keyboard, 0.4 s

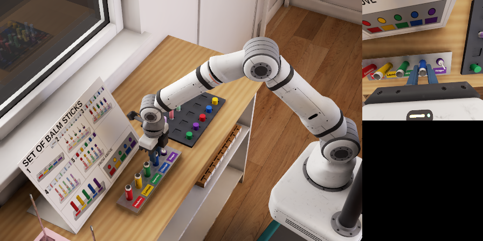R -88 1284 1077, 1 100 0, 49 0 87, 21. Camera 2148, 0 72 70, 100 0 0

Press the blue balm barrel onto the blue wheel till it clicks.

> z12
